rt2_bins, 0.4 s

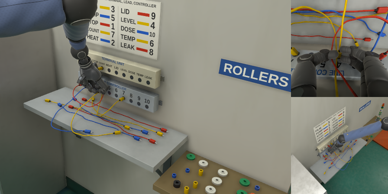R 948 -56 96, 44 9 -89, -17 99 1, 3, tips 0 -15 159, 15 9 161, -15 13 162. Base. Camera 163 -1105 697, 66 61 -43, 70 -72 5

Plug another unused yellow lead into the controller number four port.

0 128 127 128 127 127 134 255 128 128 128 128 128 128 128 128 128 128 128 128
